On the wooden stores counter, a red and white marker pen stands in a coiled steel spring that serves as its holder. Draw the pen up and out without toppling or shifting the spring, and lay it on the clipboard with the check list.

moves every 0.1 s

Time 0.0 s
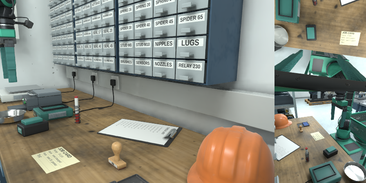C511 R381525452500600500561500421128e358447350

R499499499
R505503507503499498500
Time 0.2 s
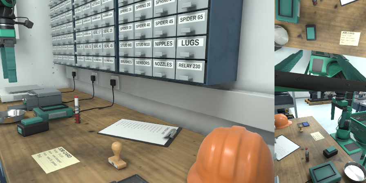C511 R382525452500600501561500421128e358447350

R515509519507497494500
R523513528510495490500
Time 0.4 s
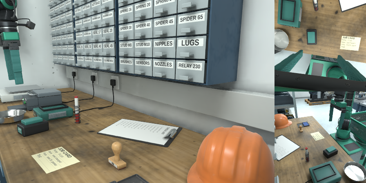C511 R386527457505600507563502422128e357447351

R525513531512493488479
R526513532514493487500
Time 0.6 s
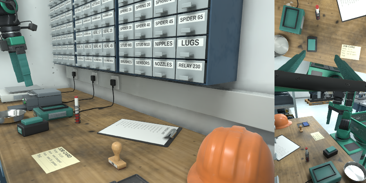C511 R391530464513598515567503426107e356446352

R527512533515493486470
R527512533515493486500
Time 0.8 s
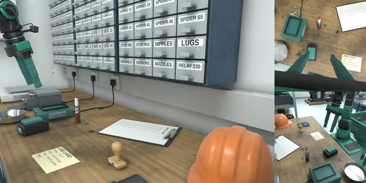C511 R397533471521594526571504430077e355446353

R527512533515493487486
R525512532514493487500
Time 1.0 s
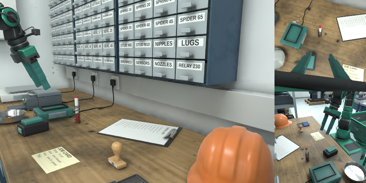C511 R403536478527589536575504434064e355446354

R525512533515493486500
R524513532515493486500
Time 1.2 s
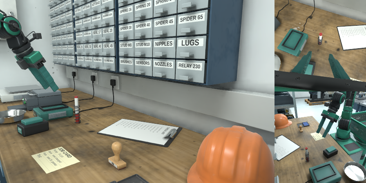C511 R408539485534582546578503438064e355446357

R524514532515493487500
R520514529513493488500
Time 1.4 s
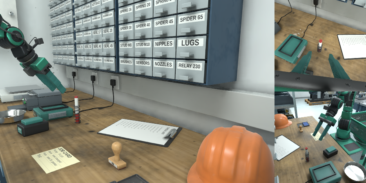C511 R413542491538574555581502442064e356445360

R517514526512494489500
R512511519509496492500
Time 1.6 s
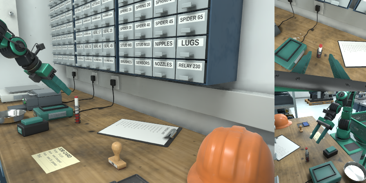C511 R416544495540569561583500445064e357444366

R507508512505498496500
R503504506
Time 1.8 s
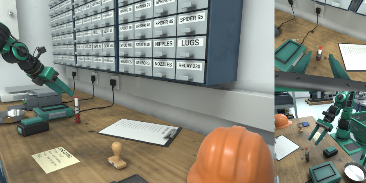C511 R418546499541565564584500446064e358444369

hold
hold
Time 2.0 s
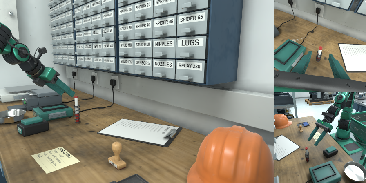C511 R418547499541565564584500446064e359444370

hold
hold
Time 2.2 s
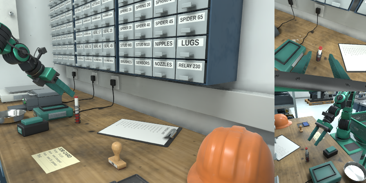C511 R418547499541565564584500446064e358444370

hold
R497498499
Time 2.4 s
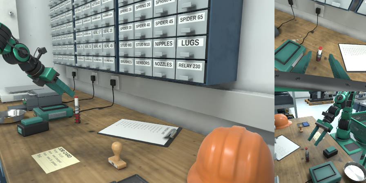C511 R418547499541565564584500446064e358444370

hold
R497498499
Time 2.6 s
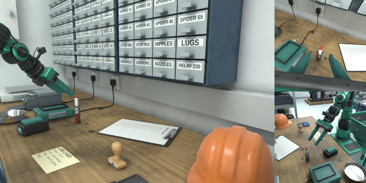C511 R418546499541565564584500446064e358444370

R498499500
hold
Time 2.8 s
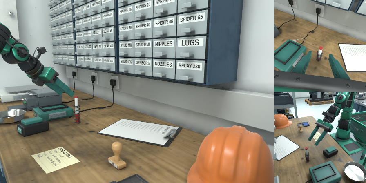C511 R418546499541565564584500446064e358444370

hold
R502505505501500500489
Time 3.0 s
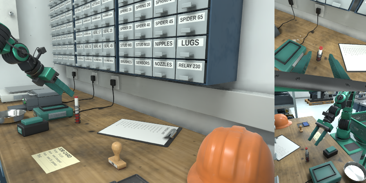C511 R418546499541565564584500446064e358444370

R507512511501500500476
R510518515
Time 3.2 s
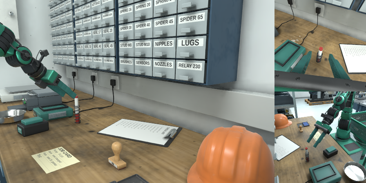C511 R420550502541564565584500446052e360444374

R510518516
R509517515
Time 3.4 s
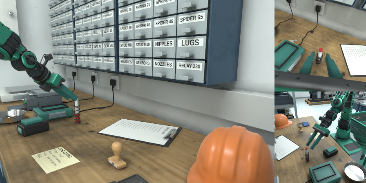C511 R422554506541564565584500446040e362444381

R507514512
R505510509
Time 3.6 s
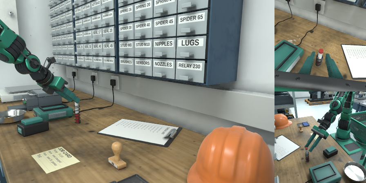C511 R424556508541564565584500446040e363444387

R503505505
R501501502
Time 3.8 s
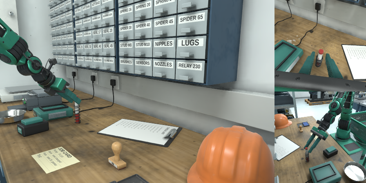C511 R425558509541564565584500446040e364444389

hold
hold
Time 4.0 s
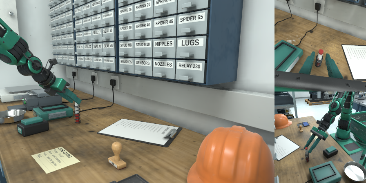C511 R425558509541564565584500446040e364444389

R498499500500500500460
hold
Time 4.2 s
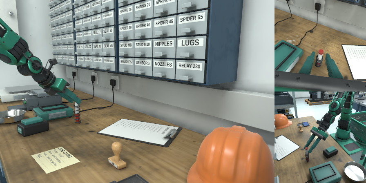C511 R425558509541564565584500446039e364444389

hold
hold
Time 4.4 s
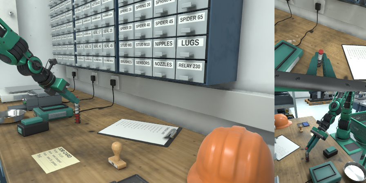C511 R425558509541564565584500446016e364444390

hold
hold
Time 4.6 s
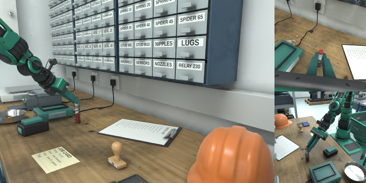C511 R425558509541564565584500446015e364444390

R499498499
R499491499
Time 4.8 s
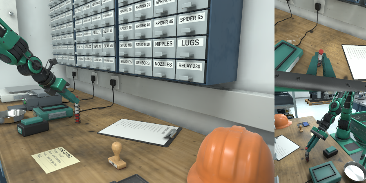C511 R425558509541564565584500446015e364444389

R499483499
R498475499
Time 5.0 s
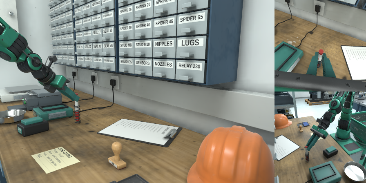C511 R425554509541564565584500446015e363444387

R498469500
R498463500
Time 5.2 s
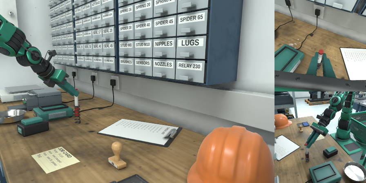C511 R425547509541564565584500446015e362444383

R499462499
R499463499
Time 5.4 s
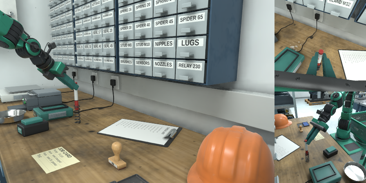C511 R425539509541564565584500446015e361443378

R499468500
R498475500
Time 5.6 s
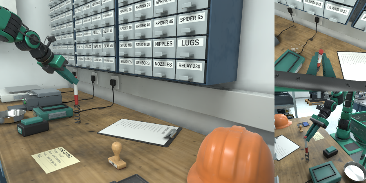C511 R425533509541564565584500446015e360444375

R498483500
R498490500
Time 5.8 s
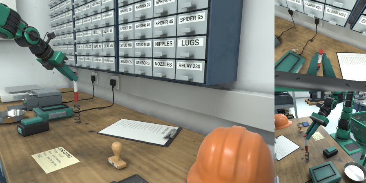C511 R425530509541564565584500446015e359444373

hold
hold
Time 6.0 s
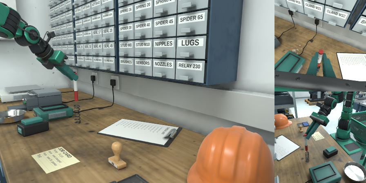C511 R425530509541564565584500446015e359444373

R499499499
hold
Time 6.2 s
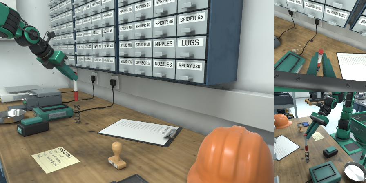C511 R425530509541564565584500446015e359444373

hold
hold
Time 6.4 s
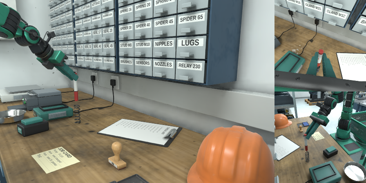C511 R425530509541564565584500446015e359444373

R499499500
hold
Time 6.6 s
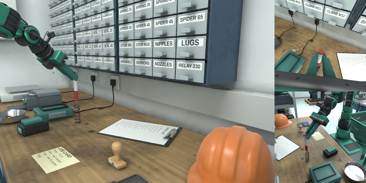C511 R425530509541564565584500446015e359444373

hold
hold
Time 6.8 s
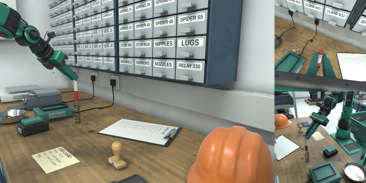C511 R425530509541564565584500446015e359444373

R501498496494495498500
R504498493489490496500
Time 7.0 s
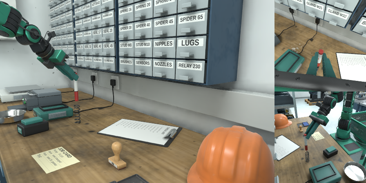C511 R425530508539567563587496450015e359444373

R506498491486488495500
R507498490485488495500
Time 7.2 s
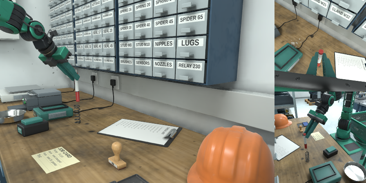C511 R427530507537572559590488459015e359444373

R508499489485488496500
R510501487485488496500
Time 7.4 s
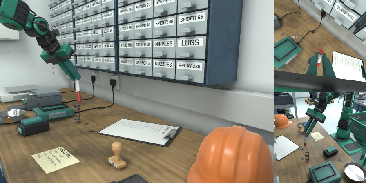C511 R429530504534577554593481469015e360444375

R512504486485488495500
R513506486485488495500
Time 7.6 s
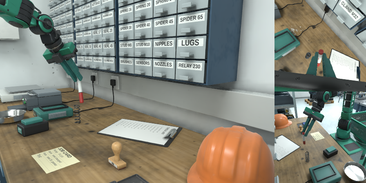C511 R432531501532581549595475479015e361443376

R514510485485488495500
R516513484485488495500
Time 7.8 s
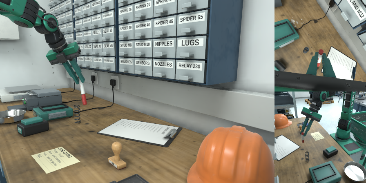C511 R435533498531585543595470491015e362443379

R517515484485488495500
R519516483484488495500
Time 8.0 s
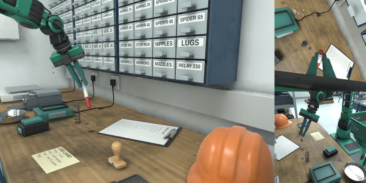C511 R439537495530588536594466503015e363444382

R520516484485489495500
R521518484485489495500
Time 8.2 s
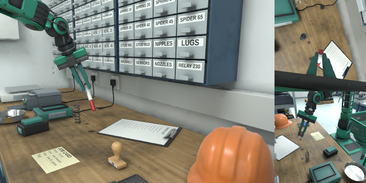C511 R443541492531591529592464514015e365444386

R521518485485488495500
R523518485485488495500
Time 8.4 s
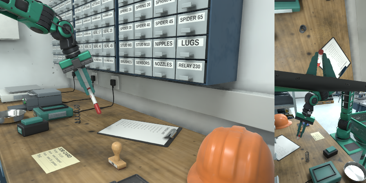C511 R448545489532592522589463527015e367444391

R523518486485488495500
R524519487485488495500
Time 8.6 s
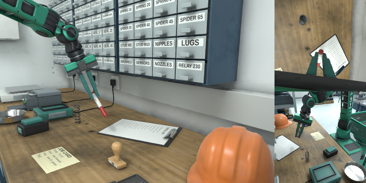C511 R453549486533593514585464538015e370445395

R525519488485488495500e516511545
R525519488485488495500e515513546
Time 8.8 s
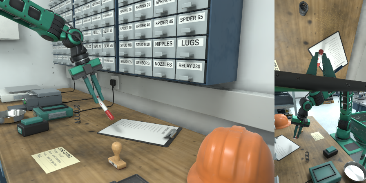C511 R459553484535593507580466549015e372446401

R524519490485488494500e516514546
R525518490485489494500
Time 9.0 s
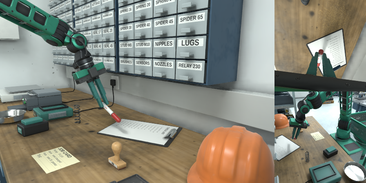C511 R464557482538592501574469559015e373448408

R524519492485488494500
R523519493485488495500
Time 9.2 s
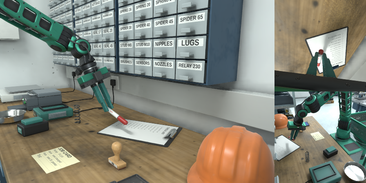C511 R470562480542591494567474569015e375450414

R521518494485488495500
R520518495485488494500
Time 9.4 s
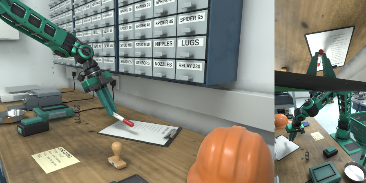C511 R474566479545588488560480577015e377453421

R517518496485488494500
R515518496485488495500
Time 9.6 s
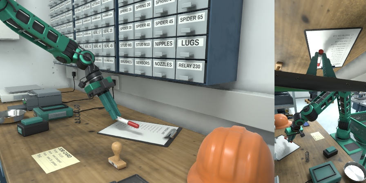C511 R478570479550585483553486584015e377456427

R513517498485488495500
R511517499486488495500
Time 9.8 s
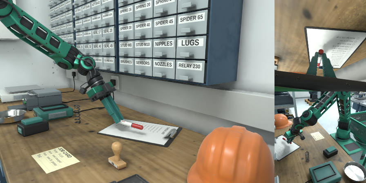C511 R480573478553582479547492588015e377459434

R507518499489491496500
R504517499494495497500
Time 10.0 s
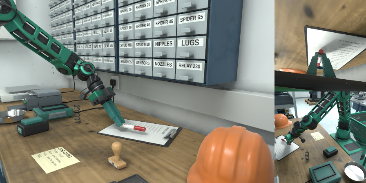C511 R482578478557578476539500592015e377463439

R501513500497498498500
R499509499
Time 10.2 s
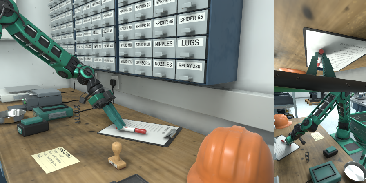C511 R482581478559577475538501592015e377464441

hold
R499500499
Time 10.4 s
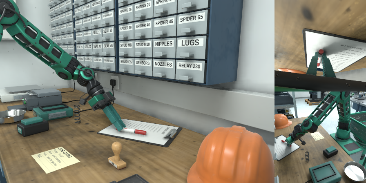C511 R482581478559577475538501592015e377465442

hold
hold
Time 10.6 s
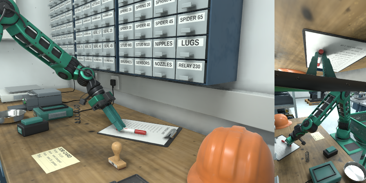C511 R482581478559577475538501592015e377465442

R498499500501500500533
hold
